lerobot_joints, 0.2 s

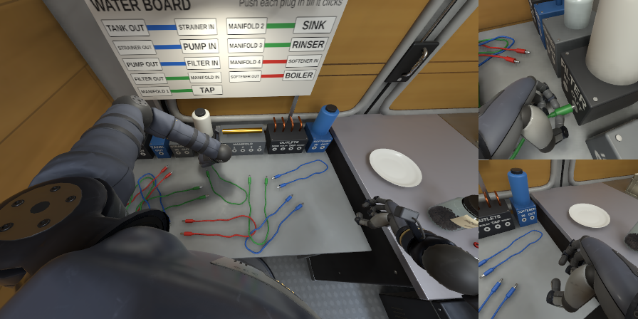R joints 25 82 -56 139 18 -49 110, 420 -240 204, 18 47 -86, 93 -36 0, 14, tips 17 26 107, 17 67 107, 6 44 74, -10 40 66, -22 39 60. L joints 75 43 -125 93 46 -80 -158, 502 371 35, 51 11 -85, 43 -89 15, 4, tips 18 -33 106, 18 -60 109, 6 -44 64, -10 -41 57, -22 -40 52. Torso joints 800. Base. Head 25 54. Camera 116 31 702, 53 24 -81, 42 -91 0
{"right_j1.pos": 25.4, "right_j2.pos": 81.8, "right_j3.pos": -56.3, "right_j4.pos": 138.6, "right_j5.pos": 18.2, "right_j6.pos": -48.8, "right_j7.pos": 110.4, "right_grip.pos": 15, "right_thumb_x.pos": 17.0, "right_thumb_y.pos": 26.3, "right_thumb_z.pos": 106.8, "right_index_x.pos": 17.4, "right_index_y.pos": 67.2, "right_index_z.pos": 107.5, "right_middle_x.pos": 6.2, "right_middle_y.pos": 43.6, "right_middle_z.pos": 74.3, "right_ring_x.pos": -9.7, "right_ring_y.pos": 40.4, "right_ring_z.pos": 66.2, "right_little_x.pos": -21.5, "right_little_y.pos": 39.1, "right_little_z.pos": 59.9, "left_j1.pos": 75.3, "left_j2.pos": 42.6, "left_j3.pos": -124.7, "left_j4.pos": 93.2, "left_j5.pos": 46.2, "left_j6.pos": -79.8, "left_j7.pos": -158.4, "left_grip.pos": 4, "left_thumb_x.pos": 18.1, "left_thumb_y.pos": -32.9, "left_thumb_z.pos": 106.4, "left_index_x.pos": 18.1, "left_index_y.pos": -59.9, "left_index_z.pos": 108.5, "left_middle_x.pos": 6.4, "left_middle_y.pos": -44.3, "left_middle_z.pos": 63.6, "left_ring_x.pos": -9.7, "left_ring_y.pos": -40.6, "left_ring_z.pos": 57.1, "left_little_x.pos": -22.0, "left_little_y.pos": -40.5, "left_little_z.pos": 52.1, "t1.pos": 800.1, "forward.pos": 0.0, "left.pos": 0.0, "turn_left.pos": 0.0, "pan.pos": 24.8, "tilt.pos": 54.3}

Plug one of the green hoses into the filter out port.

{"right_j1.pos": 25.4, "right_j2.pos": 81.8, "right_j3.pos": -56.3, "right_j4.pos": 138.7, "right_j5.pos": 18.1, "right_j6.pos": -48.8, "right_j7.pos": 110.5, "right_grip.pos": 15, "right_thumb_x.pos": 17.3, "right_thumb_y.pos": 26.4, "right_thumb_z.pos": 106.5, "right_index_x.pos": 17.2, "right_index_y.pos": 66.9, "right_index_z.pos": 107.6, "right_middle_x.pos": 6.2, "right_middle_y.pos": 43.9, "right_middle_z.pos": 74.6, "right_ring_x.pos": -10.5, "right_ring_y.pos": 40.5, "right_ring_z.pos": 66.2, "right_little_x.pos": -20.8, "right_little_y.pos": 39.1, "right_little_z.pos": 59.8, "left_j1.pos": 75.2, "left_j2.pos": 42.5, "left_j3.pos": -124.9, "left_j4.pos": 94.5, "left_j5.pos": 46.9, "left_j6.pos": -81.0, "left_j7.pos": -156.5, "left_grip.pos": 6, "left_thumb_x.pos": 18.0, "left_thumb_y.pos": -31.5, "left_thumb_z.pos": 106.9, "left_index_x.pos": 18.2, "left_index_y.pos": -60.3, "left_index_z.pos": 108.3, "left_middle_x.pos": 6.4, "left_middle_y.pos": -44.3, "left_middle_z.pos": 63.5, "left_ring_x.pos": -9.9, "left_ring_y.pos": -40.9, "left_ring_z.pos": 57.2, "left_little_x.pos": -21.1, "left_little_y.pos": -40.5, "left_little_z.pos": 52.2, "t1.pos": 800.2, "forward.pos": 0.0, "left.pos": 0.0, "turn_left.pos": 0.0, "pan.pos": 24.7, "tilt.pos": 54.3}
